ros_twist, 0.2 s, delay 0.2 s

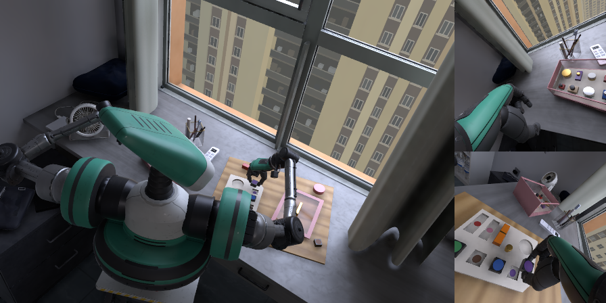R 534 -264 863, 0 0 -100, 26 96 0, 12, tips 15 27 124, 15 64 126, 7 44 66, -10 41 59, -22 40 53. L 453 282 1030, 0 -1 -100, -99 -17 0, 23, tips 15 -21 124, 15 -73 126, 7 -44 74, -10 -40 66, -22 -39 60. Base. Camera -625 -201 2046, 74 5 -67, 18 -98 13

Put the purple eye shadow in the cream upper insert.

right_twist: {linear: {x: -0.017, y: -0.012, z: -0.034}, angular: {x: 0.00, y: -0.03, z: 0.13}}
right_gripper: {position: 0.000}
right_thumb: {thumb_x: 0.000, thumb_y: 0.000, thumb_z: 0.000}
right_index: {index_x: 0.000, index_y: 0.000, index_z: 0.000}
right_middle: {middle_x: 0.000, middle_y: 0.000, middle_z: 0.000}
right_ring: {ring_x: 0.000, ring_y: 0.000, ring_z: 0.000}
right_little: {little_x: 0.000, little_y: 0.000, little_z: 0.000}
left_twist: {linear: {x: 0.000, y: 0.000, z: 0.000}, angular: {x: 0.00, y: 0.00, z: 0.00}}
left_gripper: {position: 0.024}
left_thumb: {thumb_x: 0.000, thumb_y: 0.000, thumb_z: 0.000}
left_index: {index_x: 0.000, index_y: 0.000, index_z: 0.000}
left_middle: {middle_x: 0.000, middle_y: 0.000, middle_z: 0.000}
left_ring: {ring_x: 0.000, ring_y: 0.000, ring_z: 0.000}
left_little: {little_x: 0.000, little_y: 0.000, little_z: 0.000}
cmd_vel: {linear: {x: 0.000, y: 0.000}, angular: {z: 0.00}}
